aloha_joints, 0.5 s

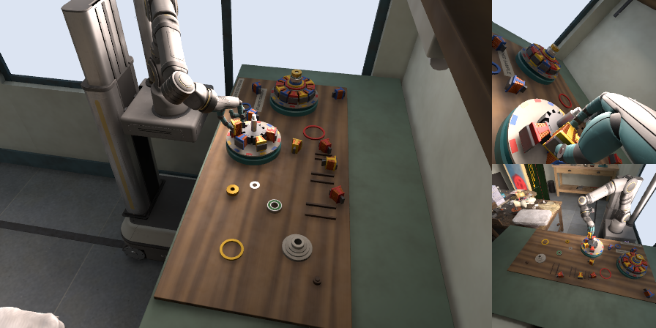R joints 50 13 -15 100 56 81 -111, 361 -253 124, 21 14 -97, 83 49 26, 17, tips 13 19 104, 12 58 105, 5 38 52. Torso joints 446. Base. Camera 543 -1071 765, -13 71 -69, 98 18 0
[0.867, 0.226, -0.255, 1.746, 0.974, 1.419, -1.929, 0.21, 0.013, 0.019, 0.104, 0.012, 0.058, 0.105, 0.005, 0.038, 0.052, 0.446, 0.000, 0.000, 0.000]

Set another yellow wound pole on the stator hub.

[0.868, 0.252, -0.252, 1.751, 0.972, 1.417, -1.947, 0.02, 0.014, 0.035, 0.100, 0.014, 0.042, 0.101, 0.005, 0.038, 0.052, 0.446, 0.000, 0.000, 0.000]
